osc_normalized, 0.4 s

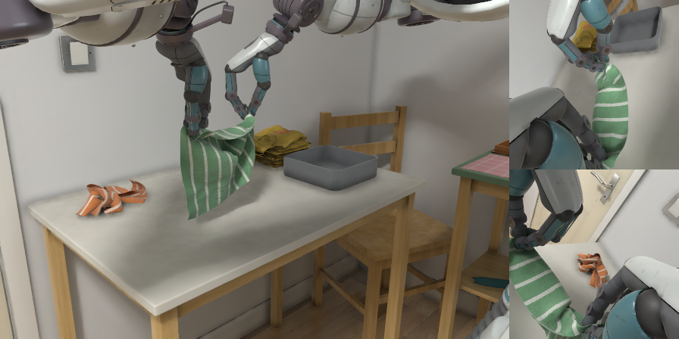R 547 -34 251, -6 -4 -100, 85 52 -7, 0, tips 24 57 150, 33 71 154, 6 66 152. L 526 157 248, -12 17 -98, -57 79 20, 0, tips 22 -53 150, 31 -69 154, 6 -64 153. Camera -117 753 439, 61 -73 -30, -77 -64 0

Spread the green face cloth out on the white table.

[-0.018, -0.221, 0.071, -0.040, 0.099, -0.192, 1.00, 0.000, 0.000, 0.000, 0.000, 0.000, 0.000, 0.000, 0.000, 0.000, 0.055, -0.206, 0.070, 0.043, 0.020, 0.022, 1.00, 0.000, 0.000, 0.000, 0.000, 0.000, 0.000, 0.000, 0.000, 0.000]
